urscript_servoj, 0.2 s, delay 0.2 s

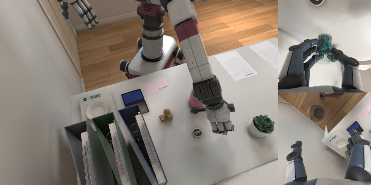R joints 158 23 46 100 -40 -74 -41, 511 -135 350, 0 0 -100, 0 100 0, 126, tips 0 -75 145, 23 74 147, 0 74 147, -23 74 147. L joints 121 1 -39 74 7 -37 -12, 595 574 102, -8 52 -85, -99 -15 0, 36, tips 0 26 144, 23 -25 147, 0 -28 147, -23 -8 144. Torso joints 163. Camera 969 422 729, -48 -31 -82, -45 89 -6
servoj([2.7630, 0.4038, 0.8074, 1.7490, -0.6961, -1.2992, -0.7217]) # right
rq_move(0) # right
set_thumb([0.000, -0.075, 0.145]) # right
set_index([0.023, 0.074, 0.147]) # right
set_middle([0.000, 0.074, 0.147]) # right
set_ring([-0.023, 0.074, 0.147]) # right
servoj([2.1089, 0.0117, -0.6809, 1.2959, 0.1247, -0.6484, -0.2031]) # left
rq_move(182) # left
set_thumb([0.000, 0.026, 0.144]) # left
set_index([0.023, -0.025, 0.147]) # left
set_middle([0.000, -0.028, 0.147]) # left
set_ring([-0.023, -0.008, 0.144]) # left
set_torso([0.163])

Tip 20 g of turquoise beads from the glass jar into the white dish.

servoj([2.7641, 0.4065, 0.8065, 1.7514, -0.6968, -1.2985, -0.7221]) # right
servoj([2.1342, -0.0229, -0.6796, 1.3201, 0.1262, -0.6646, -0.1921]) # left
rq_move(212) # left
set_thumb([0.000, 0.004, 0.136]) # left
set_index([0.023, -0.011, 0.143]) # left
set_middle([0.000, -0.014, 0.144]) # left
set_ring([-0.023, -0.003, 0.142]) # left
